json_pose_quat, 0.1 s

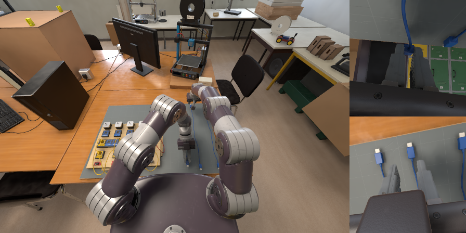R 671 -153 104, 43 0 -90, 0 -100 0, 29. L 253 -83 59, -70 -5 -71, -1 -100 8, 14. Base. Camera 18 -4 762, 62 -2 -79, -3 -100 0
{"right": {"position": [0.671, -0.153, 0.104], "rotation": [0.001, -0.975, 0.001, -0.221], "gripper": 0.029}, "left": {"position": [0.253, -0.083, 0.059], "rotation": [0.036, 0.924, -0.022, -0.380], "gripper": 0.014}, "base": [0.000, 0.000, 0.000]}

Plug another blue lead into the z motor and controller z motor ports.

{"right": {"position": [0.683, -0.122, 0.092], "rotation": [0.002, -0.977, 0.001, -0.212]}, "left": {"position": [0.268, -0.068, 0.078], "rotation": [0.072, 0.938, -0.065, -0.332], "gripper": 0.000}}
